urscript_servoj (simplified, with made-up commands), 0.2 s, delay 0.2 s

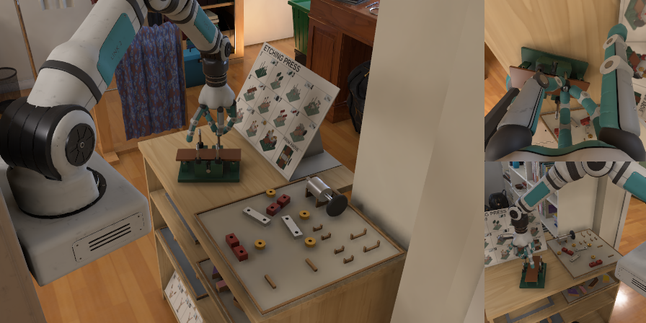R joints -29 56 76 0 48 109, 622 313 120, 0 0 -100, 17 -98 0, 12, tips 0 -13 145, 95 -30 143, 8 12 145, -8 11 146, -90 -29 145. Torso joints 742. Base. Camera -127 -704 842, 53 64 -55, 77 -64 -1
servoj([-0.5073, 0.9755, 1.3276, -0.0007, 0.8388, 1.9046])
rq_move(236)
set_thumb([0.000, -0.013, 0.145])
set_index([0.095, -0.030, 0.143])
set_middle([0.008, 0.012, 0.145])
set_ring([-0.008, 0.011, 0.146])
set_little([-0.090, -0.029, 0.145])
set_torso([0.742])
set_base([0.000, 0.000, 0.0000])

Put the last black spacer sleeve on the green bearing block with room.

servoj([-0.5048, 0.9811, 1.3315, 0.0000, 0.8282, 1.9018])
rq_move(255)
set_thumb([0.000, 0.000, 0.137])
set_index([0.100, -0.032, 0.139])
set_middle([0.000, 0.003, 0.138])
set_ring([0.001, 0.000, 0.139])
set_little([-0.089, -0.029, 0.145])
set_base([0.000, 0.000, 0.0003])
